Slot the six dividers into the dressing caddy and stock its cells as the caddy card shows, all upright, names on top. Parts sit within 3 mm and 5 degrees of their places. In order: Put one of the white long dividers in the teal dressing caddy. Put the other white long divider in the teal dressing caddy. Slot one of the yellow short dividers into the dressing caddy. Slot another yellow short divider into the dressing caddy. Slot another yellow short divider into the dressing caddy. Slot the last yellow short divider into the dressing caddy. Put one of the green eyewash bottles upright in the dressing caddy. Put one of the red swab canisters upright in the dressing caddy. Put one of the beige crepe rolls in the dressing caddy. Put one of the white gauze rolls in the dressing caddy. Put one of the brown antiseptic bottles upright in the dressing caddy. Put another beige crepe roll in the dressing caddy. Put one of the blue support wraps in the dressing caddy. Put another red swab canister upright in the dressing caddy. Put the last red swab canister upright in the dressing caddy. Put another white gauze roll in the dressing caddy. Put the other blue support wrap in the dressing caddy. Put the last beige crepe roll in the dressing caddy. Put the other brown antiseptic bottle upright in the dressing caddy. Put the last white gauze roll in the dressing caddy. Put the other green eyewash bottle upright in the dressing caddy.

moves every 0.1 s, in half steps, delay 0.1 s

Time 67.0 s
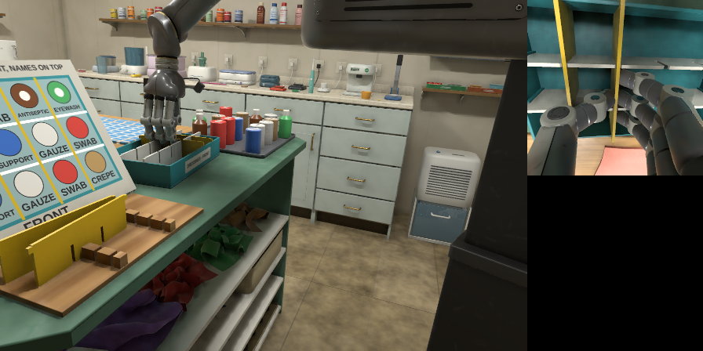C519 R439564495498599488475488404000t500489675i530510678m500510678r470510678e511442460

hold
R500502500
R500498500
R500482500
R500462500e510476500
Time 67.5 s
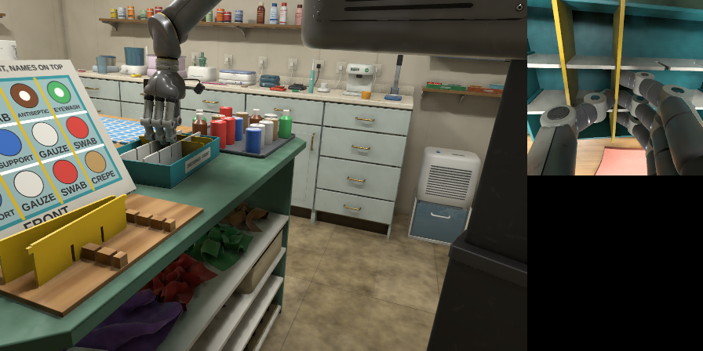C519 R439564495498599488475488404000t500489675i530510678m500510678r470510678e511442460

R502448499e516468501
R503446501
R500446500
R499452498
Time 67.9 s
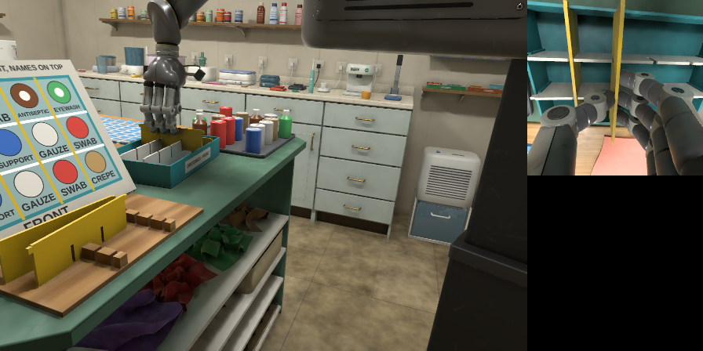C519 R439554495498599489475488404000t500489675i530510678m500510678r470510678e514435460

R500470500
hold
Ri500485493r500486494
hold
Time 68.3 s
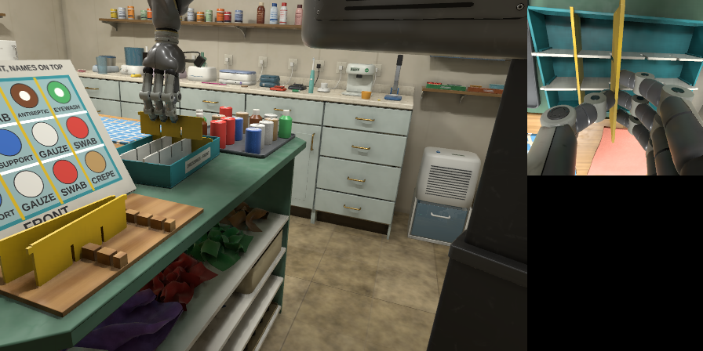C519 R439547495498599488475488404000t500489675i530510678m500510678r470510678e515430460

R500498500499500498500
R498494501497500492500
R496492501495500486500
R494494499
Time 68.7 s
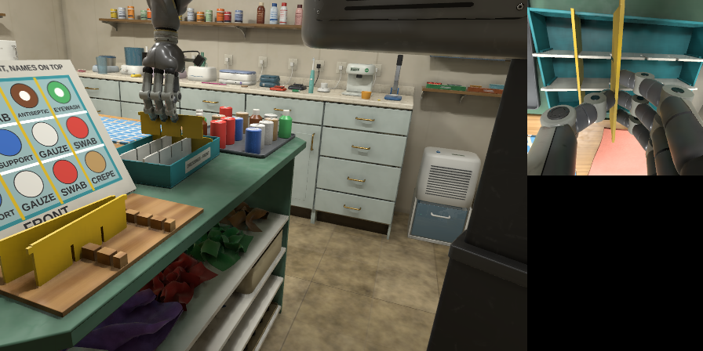C519 R439546496500599487475488404000t500489675i530510678m500510678r470510678e513431459

hold
hold
R503500501499500498500
R500500500
